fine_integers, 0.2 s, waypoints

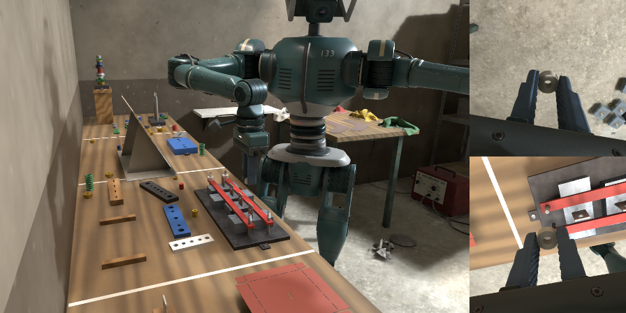R 498 -50 1030, 0 1 -100, -75 -66 -1, 20. L 442 611 935, 0 0 -100, -81 58 0, 20. Base. Camera 1280 220 1344, -89 -35 -30, -37 93 1
49768,-5033,102960,-28526,12857,5,2031,44150,61089,93473,-14376,27920,-43,2024,0,0,0

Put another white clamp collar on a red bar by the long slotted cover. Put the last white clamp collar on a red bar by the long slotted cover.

49704,-5136,102975,-28494,12845,3,0,44112,60999,93589,-14370,27913,-3,0,584,524,286
